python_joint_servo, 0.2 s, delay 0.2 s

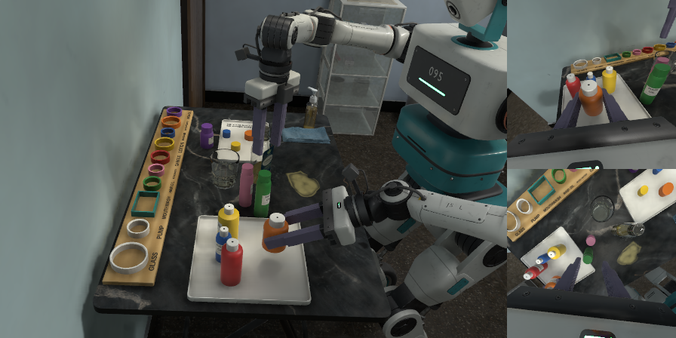R joints 99 3 -83 57 93 -102 -66, 545 -13 199, 0 0 -100, -86 -51 0, 52. L joints 82 60 -105 119 11 -37 -100, 583 173 99, 81 -34 -48, -38 -92 0, 49. Torso joints 268. Base. Camera 848 784 710, -27 -78 -56, -96 28 7
right.servo_j([1.733, 0.059, -1.441, 0.987, 1.627, -1.773, -1.158])
right.gripper.move(0.052)
left.servo_j([1.438, 1.049, -1.833, 2.069, 0.189, -0.647, -1.739])
left.gripper.move(0.049)
torso.move(0.268)
base.move(0.000, 0.000, 0.000)

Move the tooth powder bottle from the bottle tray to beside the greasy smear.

right.servo_j([1.717, 0.402, -1.414, 1.341, 1.655, -1.807, -1.141])
left.servo_j([1.392, 0.978, -1.827, 2.223, 0.121, -0.752, -1.725])
left.gripper.move(0.041)
